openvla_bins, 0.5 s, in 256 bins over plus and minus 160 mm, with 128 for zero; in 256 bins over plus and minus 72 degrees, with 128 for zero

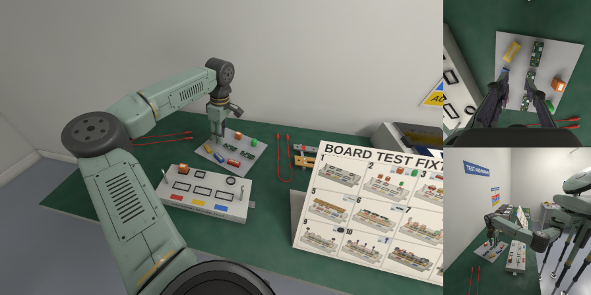R -6 -45 689, 0 74 68, 46 -60 65, 32. Base. Head -3 43. Camera 533, 0 -73 -69

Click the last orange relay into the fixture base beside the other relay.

181 98 176 128 137 136 68 128 128 128 128 128
